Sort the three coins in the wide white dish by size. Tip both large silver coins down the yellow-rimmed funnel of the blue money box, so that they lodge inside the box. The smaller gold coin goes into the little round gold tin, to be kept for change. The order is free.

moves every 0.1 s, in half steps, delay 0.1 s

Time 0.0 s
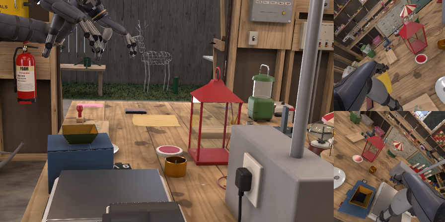C513 R445519472500600500599500516096t515488623i521606624m504606625r487607622l472604602e391510404 L457529583500600500401500484096t515512623i521394624m504394625r487393622l472396602e386515636

hold
Rm500498500
Ri498500500m500481499r500489501l500498501
Ri496500500m500456485r500458494l502476507
Ri495500500m502446462r502437467l506446496
Rm502461457r503451448l507440468
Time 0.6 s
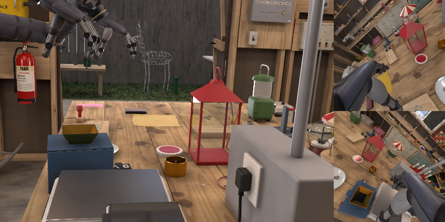C513 R445519472500600500599500516085t515488623i518605624m504570616r487574619l473587608e391510404 L457529583500600500401500484096t515512623i521394624m504394625r487393622l472396602e386515636

Ri498500500m502484471l504464455
Rl501491466
Rm500499494l500501487 L500500500
Rt500501500i500499500m500500495r500501495l501501494
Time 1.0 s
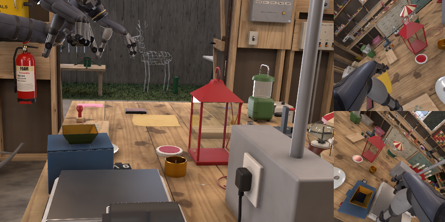C513 R445519472500600500599500516071t515488623i515605624m506543579r490539571l478538564e391510404 L457529583500600500401500484096t515512623i521394624m504394625r487393622l472396602e386515636

R499510511t500509501i500491501
R496526526500498500500t500514501i500488501
R495544545500492500500t500514499i500485495
R496558559500484500500t500512493i500486489
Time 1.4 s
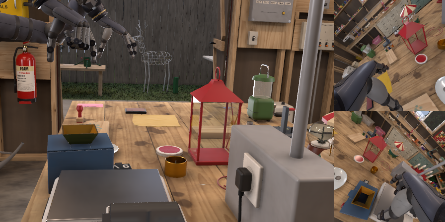C513 R445523476500600500599500517054t515499624i515594625m506544574r490540566l479539560e392511405 L457529583500600500401500484096t515512623i521394624m504394625r487393622l472396602e386515636

R495564569500478500500t500513485i500487484
R493568572500476500500t501510485i501490488
R492570574500474500500t501511489i501491494
R492570574500474500500t500503498i500500501
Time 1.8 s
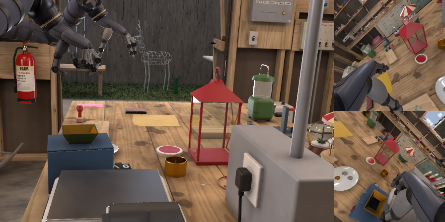C513 R444537490500600500595500532029t516515609i516576608m506544574r490540566l479539559e397518410 L457529583500600500401500484096t515512623i521394624m504394625r487393622l472396602e386515636

R491570572502476500500t500510497i501491497m500500498r500501498l500500498
R493570572502476500500t500502499i501497499m501500500r500501500l499500500
R493570572500476500500t501508497i502491496m500500498r500500498l500500499
R493570572500476500500t501499500i500502501m500500501r500500501l500500501
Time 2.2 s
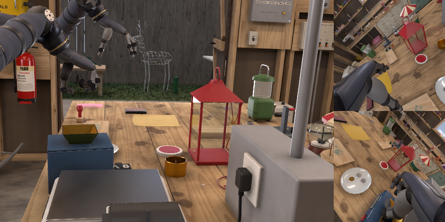C513 R442552506499600500587501549018t516523606i517569607m507544573r490541565l478539559e401527418 L457529583500600500401500484096t515512623i521394624m504394625r487393622l472396602e386515636

R493570572502476500500t500501500i500498500r500499500e514536540
R493570572501476498500t500497501i499504502r500500501
R493570570501476498500
R493572570500476500500
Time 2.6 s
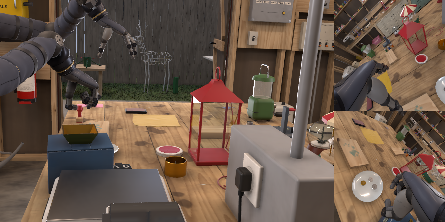C513 R441567522500600500577500564018t517523606i517569607m506544574r490540566l479539559e405535428 L457529583500600500401500484096t515512623i521394624m504394625r487393622l472396602e386516636

R492572568500476500500
R494572565502476500500
R494570559502478500500
R496562550502480500500
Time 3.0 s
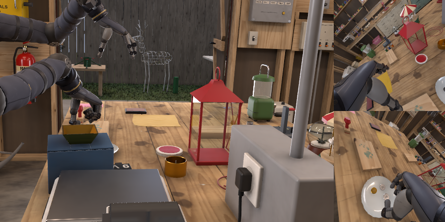C513 R439583536499600500564500577020t517522606i517571608m506544574r490540566l479539559e406543438 L457529584500600500401500484096t515512623i521394624m504394625r487393622l472396602e386516636

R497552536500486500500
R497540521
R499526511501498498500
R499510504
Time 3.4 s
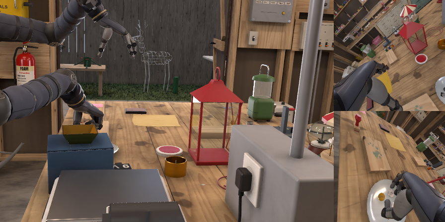C513 R439593543499600499557501582020t517522606i517571608m506544574r490540566l479539559e406548445 L457529584500600500401500484096t515512623i521394624m504394625r487393622l472396602e386516636

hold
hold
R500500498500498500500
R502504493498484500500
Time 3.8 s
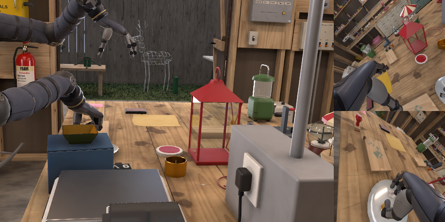C513 R439594543500600500557500582020t517522606i517571608m506544574r490540566l479539559e406549445 L457529583500600500401500484096t515512623i521394624m504394625r487393622l472396602e386516636

R503506489498470500500
R505508486500464500500e510474483
R504508484500464502500e511474485
R504508484500462502500e510478489
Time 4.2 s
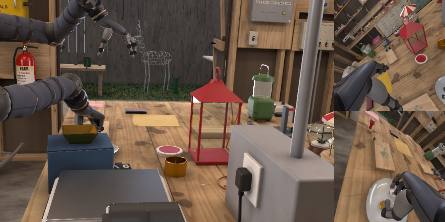C513 R439595541500600499538501592020t517522606i517571608m506544574r490540566l479539559e407546443 L457529583500600500401500484096t515512623i521394624m504394625r487393622l472396602e386516636

R503508487500462500500e507484494
R503510487500462500500e506488499
R503510487500462500500e507492502
R503512489500462500500e506496507
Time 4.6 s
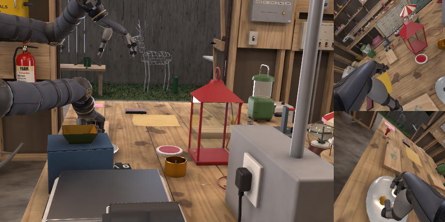C513 R440597538500600499511501599020t517522606i517571608m506544574r490540566l479539559e409542442 L457529583500600500401500484096t515512623i521394624m504394625r487393622l472396602e386515636

R503512489500464500500e505498511
R502512491500466500500e505500513
R500514494500470500500
R500510498500482500500
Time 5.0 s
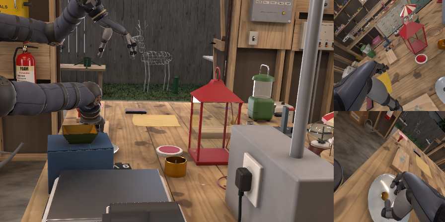C513 R441600536500600499485501599020t517522606i517571608m506544574r490540566l479539559e410541444 L457529583500600500401500484096t515512623i521394624m504394625r487393622l472396602e386515636

hold
R500500500500498500500
hold
hold
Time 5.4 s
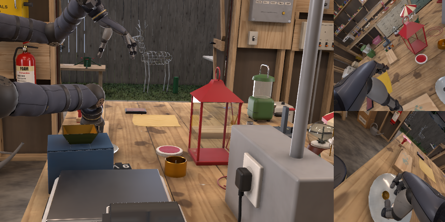C513 R441601536500600499479501598020t517522606i517571608m506544574r490540566l479539559e411542445 L457529583500600500401500484096t515512623i521394624m504394625r487393622l472396602e386516636

R500508500
R500514500500502502500
R500518498
R501516498502500500500
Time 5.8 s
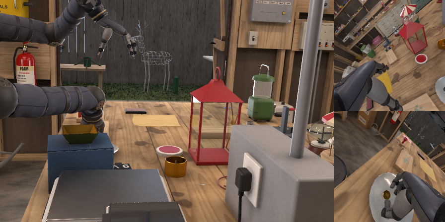C513 R441603536499600500480500598020t517522606i517571608m506544574r490540566l479539559e410543445 L457529583500600500401500484096t515512623i521394624m504394625r487393622l472396602e386516636

R500516500
R500516500
R500512500
hold
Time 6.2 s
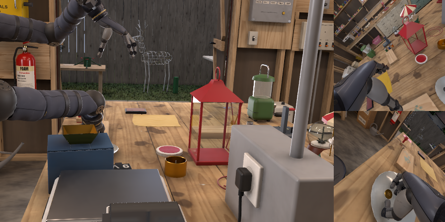C513 R441606536500600501480499598019t517522606i517570607m506544574r490540566l479539559e409544446 L457528583500600500401500484096t515512623i521394624m504394625r487393622l472396602e386516636

hold
Ri499502501
Rt500504500i500497501
Ri500496501
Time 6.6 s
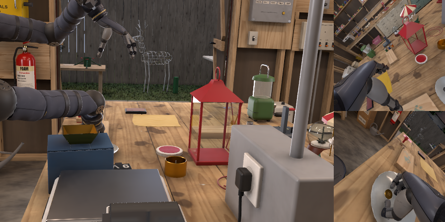C513 R441606536500600501479500598019t517522606i517570607m506544574r490540566l479539559e409544446 L457529583500600500401500484096t515512623i521394624m504394625r487393622l472396602e386516636

Rt501504500
Rt501503501i501496501
Ri500496501
Rt500503501i500496501
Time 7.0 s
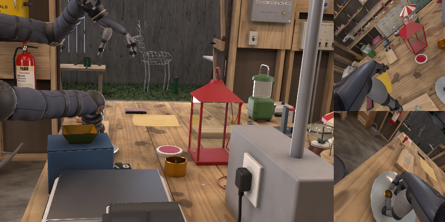C513 R441606536500600501480499598013t517527606i518565607m506544574r490540566l479539559e409544446 L457529583500600500401500484096t515512623i521394624m504394625r487393622l472396602e386516636

Rt500503501i500496501
Rt500501500i500499500
Rt500503499i500497499m500500497r500500497l500500498
Rl501500497
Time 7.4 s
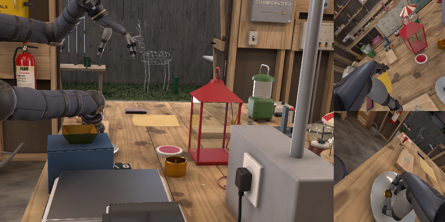C513 R441605536500600501480499598011t517527606i518564607m506544574r490540566l478539559e409544446 L457529583500600500401500484096t515512623i521394624m504394625r487393622l472396602e386516636

R500508498m500500497r500500497
R500500498m500500497r500500497l501501498
R500490498m500500497r500500497l500500498
R505472497498502500500
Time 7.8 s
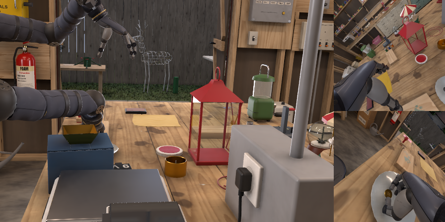C513 R441605536500600500479500598011t517528607i518564608m506544569r490540562l479540556e409544446 L457529583500600500401500484096t515512623i521394624m504394625r487393622l472396602e386516636

R515454492500506500500t500501498m500500497r500501497l500500498
R527444485500518500500t500500499i500498499r499501499
R540440480500532500500m500500499l500501499
R550440477500538500500m500500501l500501500e508464473
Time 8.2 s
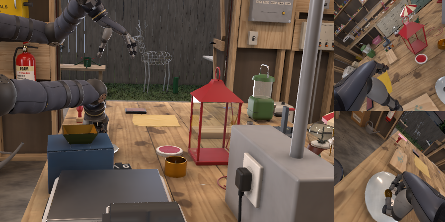C513 R445595534500600500489500599011t517528606i518564608m506544566r490541559l479540554e411541443 L457529584500600500401500484096t515512623i521394624m504394625r487393622l472396602e386516636

R553444474500540500500t500502500i500496499l500500501
R557450473500540500500
R561456470500540500500
R565462469500538500500
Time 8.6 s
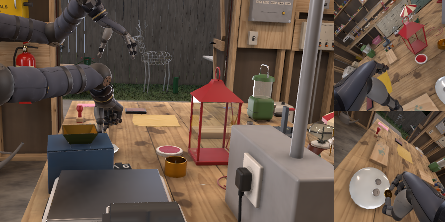C513 R457584528500600500518500598011t517528607i518564608m506544567r490541559l478540554e412534438 L457529583500600500401500484096t515512623i521394624m504394625r487393622l472396602e386516636

R568468467500538500500
R570474466500540500500
R570480466500540500500
R572486467500538500500
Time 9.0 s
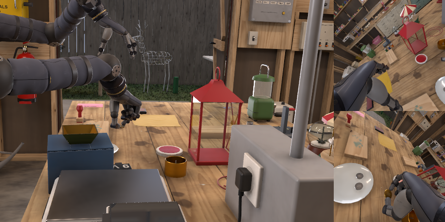C513 R472578521499600500546500589011t517528607i518564608m506544567r490541560l478540554e413530437 L457529583500600500401500484096t515512623i521394624m504394625r487393622l472396602e386516636

R572494467500538498500
R572502466498540499500e510488514
R571510464498540500500e511490518
R572518466500538500500t500503498i501496498e510496524
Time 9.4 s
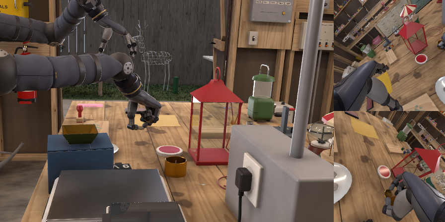C513 R487577513499600500570501572011t517528607i518564608m506544567r490541560l478540554e415528439 L457529583500600500401500484096t515512623i521394624m504394625r487393622l472396602e386516636

R568526468500538498500
R566534469500540498500m500500499r500501499l501501499
R563542470500540498500t500503498m500501498
R555550474500538498500r500501498l500501498
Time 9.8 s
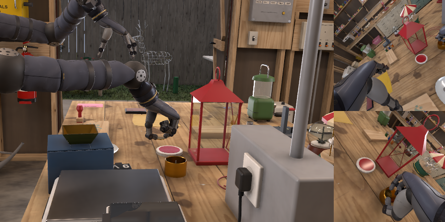C513 R502583506499600501587501549011t517528607i518564608m506544567r490542559l478541554e417528446 L457529583500600500401500484096t515512623i521394624m504394625r487393622l472396602e386515636

R548552478498536499500
R533550485498524499500m500500499
R520540491500512498500
R509524496
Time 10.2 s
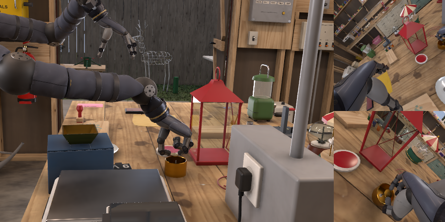C513 R511593502499600500596501529011t517528607i518564608m506545565r490542558l478541552e419530456 L457529584500600500401500484096t515512623i521394624m504394625r487393622l472396602e386515636

Rt500501499
Ri501496498m500500502r500500501l501499501
Rr500499502l501499502
Ri500497499
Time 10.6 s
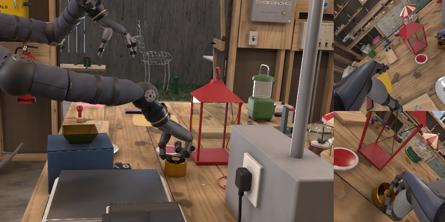C513 R512595502500600500596500528011t517528607i518564608m506544566r490542558l478541553e419532458 L457529583500600500401500484096t515512623i521394624m504394625r487393622l472396602e386515636

Rt500501500i500499500m500500499r500500499l500501499
Rt500499500i500501500m500500498l500500499
Rt500497500i500502500l500501499
Rt500496500i500504500
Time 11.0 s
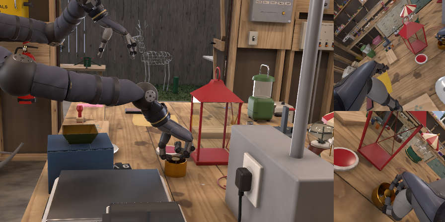C513 R512595502500600500596500528012t517528607i518564608m506545565r490542558l478541553e419532458 L457529583500600500401500484096t515512623i521394624m504394625r487393622l472396602e386515636

Rt499493500i499509500m500499504r500500502l500500502
Ri499507499m500500506
Rm500500506r500499506l501498504
Rm500500505
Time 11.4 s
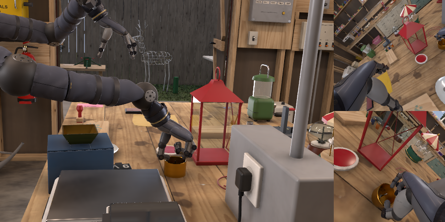C513 R512595502500600500596500528023t516520607i517573608m506544569r490541560l478541555e419532458 L457529583500600500401500484096t515512623i521394624m504394625r487393622l472396602e386515636

Rr500499505l500500502
R498496500m500500502r500500502l500500502
R489480507500502500500r500500502
R477464516500506500500m500500501r500500501
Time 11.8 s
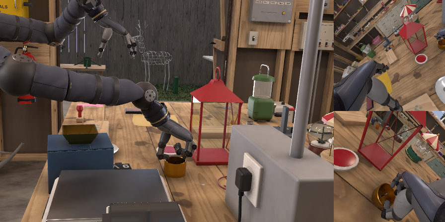C513 R511594502500600500596500528023t516520607i517573607m506544574r490540565l478540558e419532458 L457529583500600500401500484096t515512623i521394624m504394625r487393622l472396602e386515636

R454456530500516500500l501500501
R435460543500526500500e498488466
R423470554500532500500
R418478558500532502500
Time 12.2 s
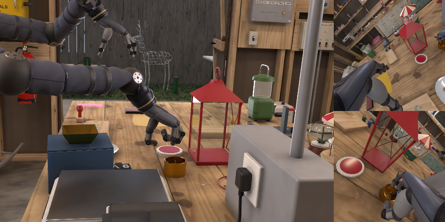C513 R501586509500600501599499514023t516520607i517573607m506544574r490540566l479539559e418530450 L457529583500600500401500484096t515512623i521394624m504394625r487393622l472396602e386516636

R414490559499532502500
R414498559499532502500
R414506561499532502500
R414512561500534502500
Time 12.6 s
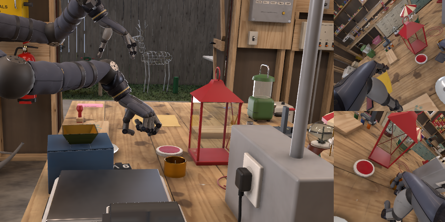C513 R483584522500600500600500490023t516520607i517573607m506544574r490540566l479539559e417532452 L457529583500600500401500484096t515512623i521394624m504394625r487393622l472396602e386516636

R414520561500534500500e498526556
R416528558499532502500e495528561
R418534558499532502500e490532568
R421540555499532502500
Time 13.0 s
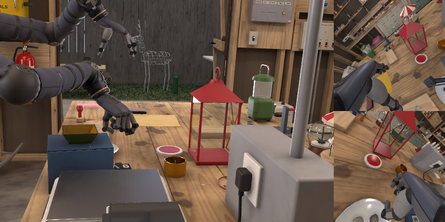C513 R465588534500600501594500467023t516520607i517573607m506544574r490540566l479539559e417538463 L457529583500600500401500484096t515512623i521394624m504394625r487393622l472396602e386515636

R433542546498528500500
R447544536500524500500
R465540523500516500500
R481534513
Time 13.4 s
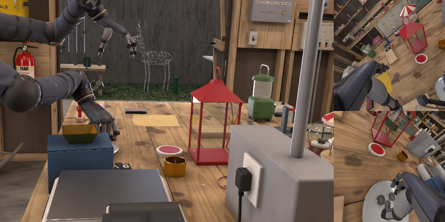C513 R452598543500600500586500449023t516520607i517573607m506544574r490540566l479539559e413546476 L457529584500600500401500484096t515512623i521394624m504394625r487393622l472396602e386515636

R493520504
hold
hold
hold
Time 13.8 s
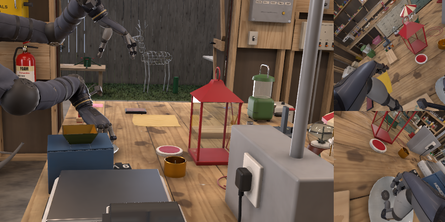C513 R450601544500600500585500448023t516520607i517573607m506544574r490540566l479539559e411548478 L457529583500600500401500484096t515512623i521394624m504394625r487393622l472396602e386515636

R499512502
R499524504
R499526502
R498518500
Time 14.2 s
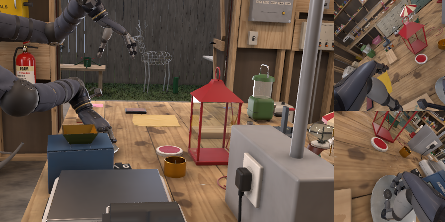C513 R450604545500600500585500448023t516520607i517573607m506544574r490540566l479539559e410549479 L457529583500600500401500484096t515512623i521394624m504394625r487393622l472396602e386515636

R498510500
hold
R500506500
Rt501505500i500496501
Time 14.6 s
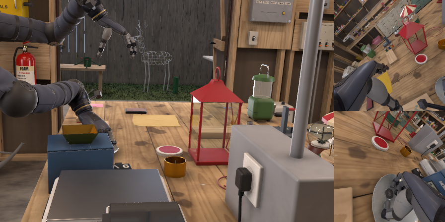C513 R450605545500600500585500448023t516520606i517573607m506544574r490540566l479539559e409550479 L457529583500600500401500484096t515512623i521394624m504394625r487393622l472396602e386515636

hold
Ri500496501
Ri501496501
Rt500502500i500496501
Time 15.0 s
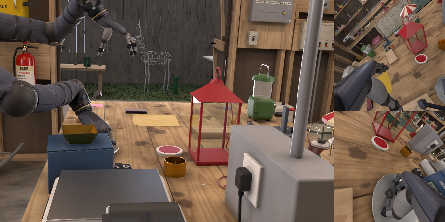C513 R450605545500600500585500448017t517525606i517569607m506544574r490540566l479539559e409550480 L457529583500600500401500484096t515512623i521394624m504394625r487393622l472396602e386515636

Ri500496501
Rt500503500i500496500
Rt500500499i500499500
R498506499t500503499i500497499m500500497r500500497l500500498
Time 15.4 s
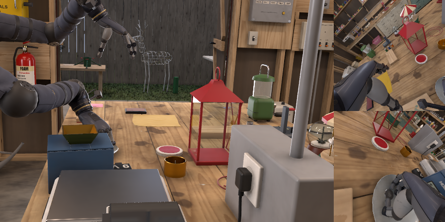C513 R450605545500600500585500448014t517526607i517566607m506544574r490540566l479539559e409550480 L457529583500600500401500484096t515512623i521394624m504394625r487393622l472396602e386515636

hold
R498504499i501496499m500500497r500500497l500500497
R498498499m500500497r500500497
R500488498m500500497r500500497l501501498
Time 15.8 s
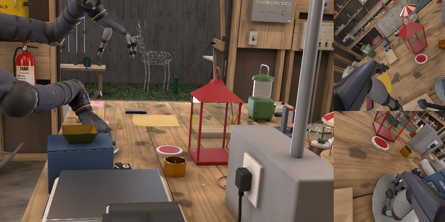C513 R450605545500600500585500448014t517526606i518566607m506544571r490540563l479539556e409550479 L457529584500600500401500484096t515512623i521394624m504394625r487393622l472396602e386515636

R501472496m500500497r500500497l501501498e513486495
R500456492500498500500e517480485
R499438478500490500500m500500497r500501498l500500498e518476465
R499426461500480500500e520470441
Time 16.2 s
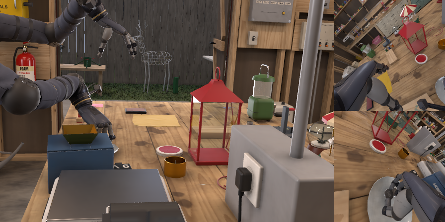C513 R450599544500600500586500449014t517526607i518566607m506544567r490540560l479540554e411548478 L457529584500600500401500484096t515512623i521394624m504394625r487393622l472396602e386516636

R498422443500476500500e519466421
R497426431500474502500m500501499r500501498l500501499e514464408
R497430422498472500500e506462400
R496436417498472500500e497462396
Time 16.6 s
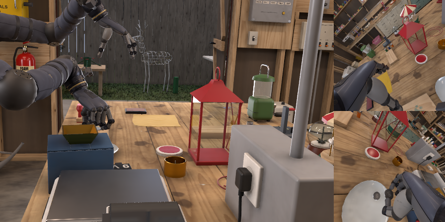C513 R449582531500600500594500465014t517526607i518566607m506544565r490542558l479541552e415541462 L457529583500600500401500484096t515512623i521394624m504394625r487393622l472396602e386515636

R495444415500474502500e487462392
R496450410500474502500
R497454406500472500500
R495460404500472500500
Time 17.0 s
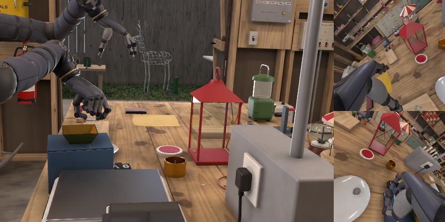C513 R448571512500600500599500485014t517526607i518566608m506545565r490542557l478541552e413533439 L457529584500600500401500484096t515512623i521394624m504394625r487393622l472396602e386516636

R494466403500474500500
R495474404500474500500
R497490412500476502500e428458411
R498504426500480502500e435464432
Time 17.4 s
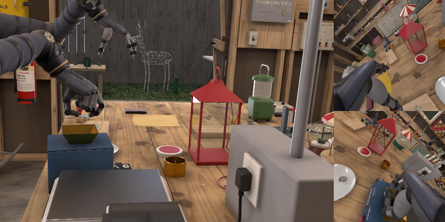C513 R447564492500600500600500505014t517526607i518566608m506545565r490542557l478541552e400525415 L457529583500600500401500484096t515512623i521394624m504394625r487393622l472396602e386516636

R498518451500488500500
R498526474
R500518490
hold
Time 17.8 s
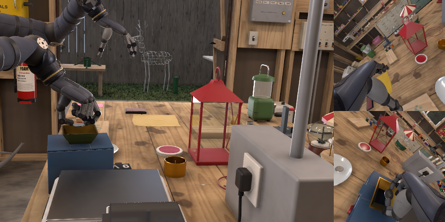C513 R447568482500600500599500512014t517526607i518566608m506545565r490542557l478541552e389520405 L457529583500600500401500484096t515512623i521394624m504394625r487393622l472396602e386516636

hold
hold
Rt500502499i500498499
Rt501500500i500499500
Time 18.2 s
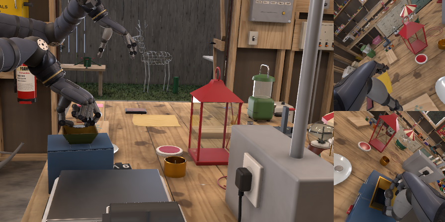C513 R447568482500600500599500512014t517526607i518566608m506545565r490542557l478541552e389520405 L457529583500600500401500484096t515512623i521394624m504394625r487393622l472396602e386516636

Rt500498500i500502500
Rt499496501i500503500
Rt499494500i499506500m500500501r500500501l500499501
Rt499496499i499505500m500499505r500498503l500499504
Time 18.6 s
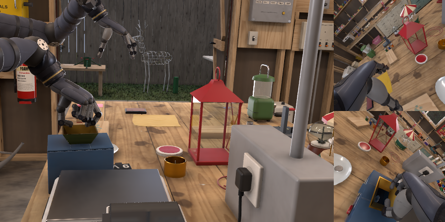C513 R447568482500600500599500512019t517523607i518569608m506545565r490542557l478541552e389520405 L457529583500600500401500484096t515512623i521394624m504394625r487393622l472396602e386516636

Rt500498499m500500506r500499506
Rm500500506
R500492508500498500500m500499504r500500504l500500502
R501476520m500499503
